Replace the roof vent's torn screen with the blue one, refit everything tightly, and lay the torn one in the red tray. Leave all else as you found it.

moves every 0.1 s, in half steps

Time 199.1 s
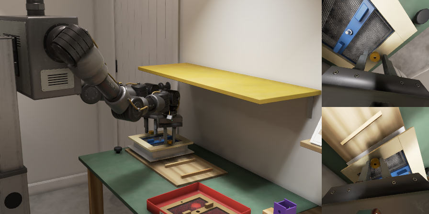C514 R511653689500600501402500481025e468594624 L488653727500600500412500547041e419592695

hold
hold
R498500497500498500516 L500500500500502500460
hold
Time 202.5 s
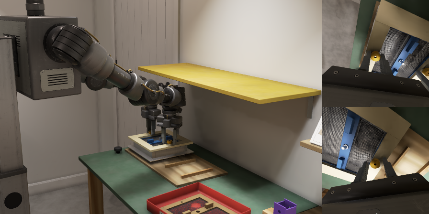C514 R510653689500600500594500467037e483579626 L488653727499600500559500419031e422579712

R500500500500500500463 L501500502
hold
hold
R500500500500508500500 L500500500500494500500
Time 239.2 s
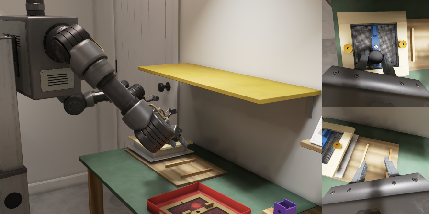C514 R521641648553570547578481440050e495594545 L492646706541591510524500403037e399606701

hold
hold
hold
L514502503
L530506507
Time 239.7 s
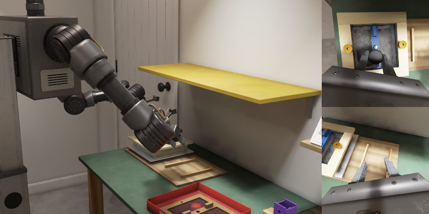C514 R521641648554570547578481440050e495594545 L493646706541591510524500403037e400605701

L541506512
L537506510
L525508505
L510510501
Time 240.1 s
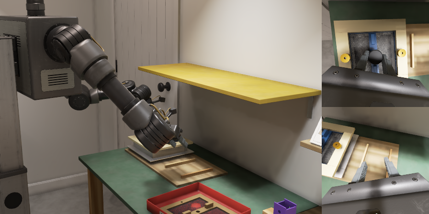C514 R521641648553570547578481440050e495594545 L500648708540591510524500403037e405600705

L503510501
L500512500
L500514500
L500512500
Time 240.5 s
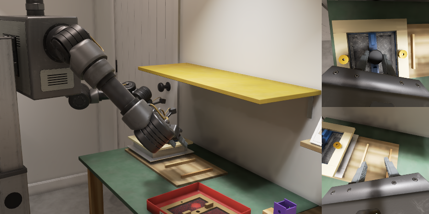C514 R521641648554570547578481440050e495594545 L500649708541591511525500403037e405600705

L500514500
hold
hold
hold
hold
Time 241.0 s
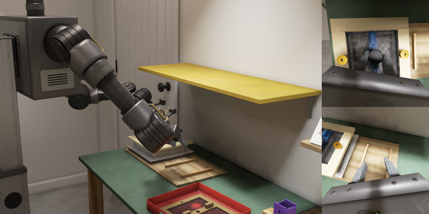C514 R521641648553570547578481440050e495594545 L500651708541591510524500403037e405600706

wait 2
L500504500
L500508500
L500514500
L500516500
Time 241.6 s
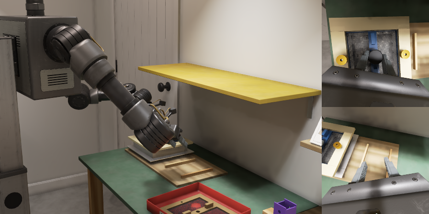C514 R521641648554570547578481440050e495594545 L500652708541591511524500403037e404600706

L500520500
L500524500
L500528500
L500534500
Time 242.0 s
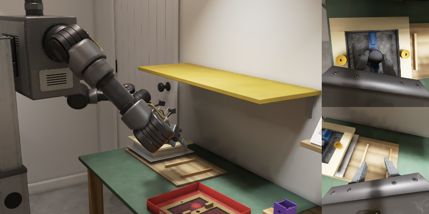C514 R521641648554570548578481440050e495594545 L500652708542590511525500403037e404600707

L500536500
L500538500
hold
hold
L500528500
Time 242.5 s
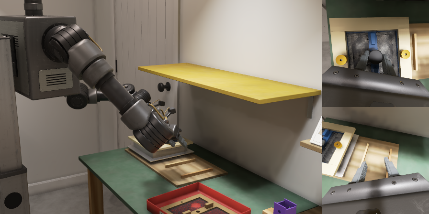C514 R520641648554570548578481440050e495594545 L500652708543590511525501403037e404600707

L500518500
L500508500
L500502500
L500498500
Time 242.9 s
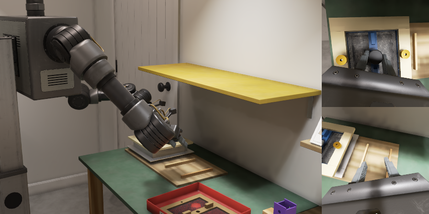C514 R521641648553570547578481440050e495594545 L500652708541590511525500403037e404600706

L500496500
hold
hold
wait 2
L500502500
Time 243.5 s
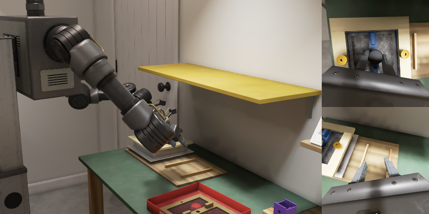C514 R521641648554570547578481440050e495594545 L500652708541591510524500403037e405600706

L500504500
L500510500
L500516500
L500522500
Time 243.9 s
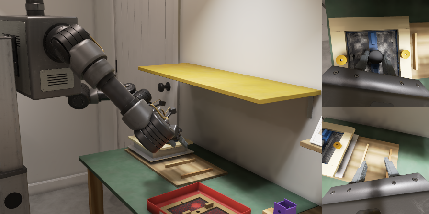C514 R521641648554570547578481440050e495594545 L500652708541591511525500403037e404600707

L500528500e495506496
L500534500
L500540500
L500544500
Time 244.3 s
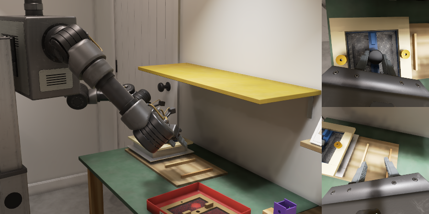C514 R520641648554570548578481440050e495594545 L500652708543590511525500403037e404600706

L498546501
L498546501
L500544500
L500532500
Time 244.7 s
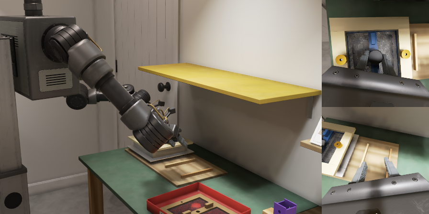C514 R520641647554570548578481440050e495594545 L500653708543589512525500403037e403601707

L500520500
L500508500
L500500500
L500496500
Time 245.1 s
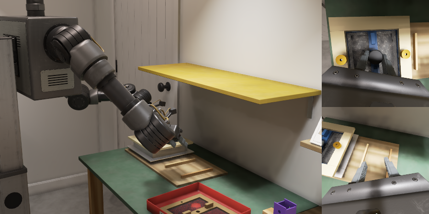C514 R521641648553570547578481440050e495594545 L500653708541591511525500403037e404601706

L500494500
hold
hold
L500498500
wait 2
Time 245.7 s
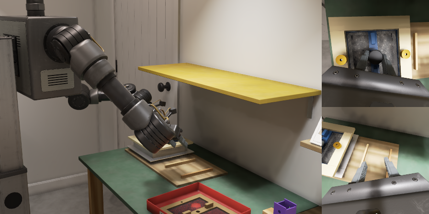C514 R521641648553570547578481440050e495594545 L500653708541591510525500403037e404600706

hold
L500500500
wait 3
R500500500 L500500500500500500528
hold
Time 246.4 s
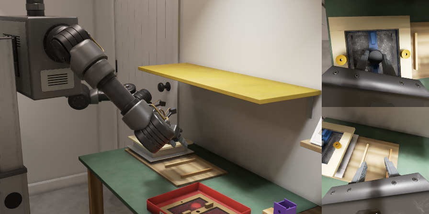C514 R521641648553570547578481440050e495594545 L500653708541591510525500403037e404600706

hold
hold
hold
hold
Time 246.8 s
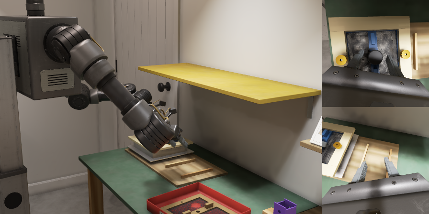C514 R521641648553570547578481440050e495594545 L500652708541591510524500403065e404600706

hold
L498484501
L497460502
L480450513504500495500
L456458531510498489500
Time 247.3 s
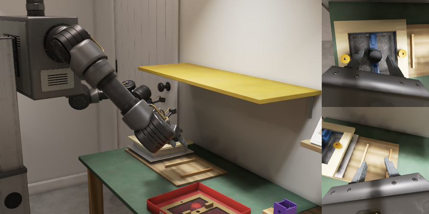C514 R521641648553570547578481440050e495594545 L499647709542590511524501403065e404601706

L428472551515498483500
L414478562519496478500e382536554
L404482566521498477500e364522570
L403484564521498477500e360502585
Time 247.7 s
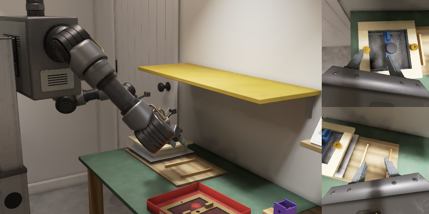C514 R521641648553570547578481440050e495594545 L487642718551584521527507404065e384607714

L410482560520498480500e366480591
L421486551517498482500e384468581
L437488543512498485500
L456494531510498489500
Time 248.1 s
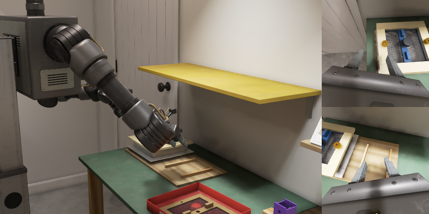C514 R521641648554570547578481440050e495594545 L469639729561572532530516406065e361602730

L476496518
L490498506
hold
L500500500
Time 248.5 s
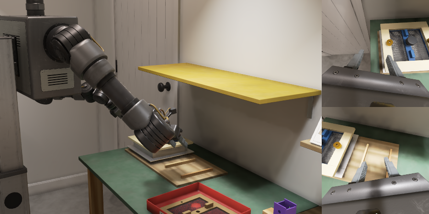C514 R521641648553570547578481440050e495594545 L466638732563570534531518407065e356600733

hold
hold
hold
hold
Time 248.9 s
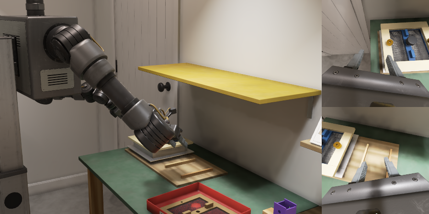C514 R521641648553570547578481440050e495594545 L465638732563570534531518407065e356600733

hold
hold
hold
hold
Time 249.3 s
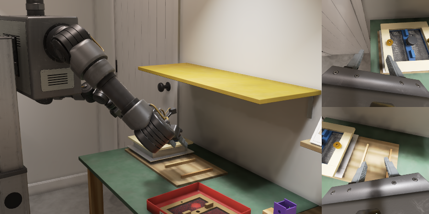C514 R521641648553570547578481440050e495594545 L466638732563570534531518407065e356600733

done
